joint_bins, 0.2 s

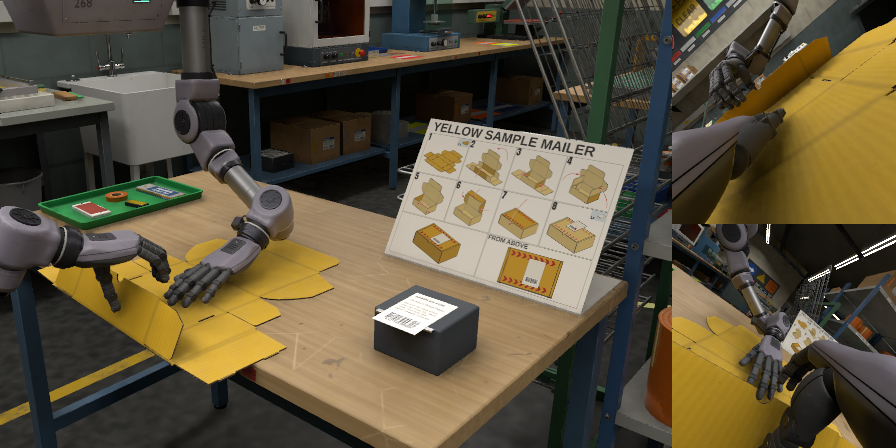R joints -9 19 79 -92 73 76, 348 -165 862, 11 44 -89, 20 87 45, 69, tips 14 -9 124, 23 75 125, 5 75 125, -13 76 121, -34 76 109. L joints -1 -5 62 -128 70 68, 337 -14 760, 2 -28 -96, -2 96 -28, 30, tips 56 -104 74, 30 -143 97, 5 -154 101, -20 -144 98, -44 -122 86. Torso joints 567. Base. Camera 1286 -744 1342, -62 71 -33, 75 66 0

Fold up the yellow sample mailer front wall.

127 140 145 109 126 152 70 128 140 128 127 122 127 128 125 128 128 124 128 129 124 128 128 128 128 128 128 128 39 128 128 128 128 128 128 128 128 128 128 128 127 128 128 128 128 128 128 128
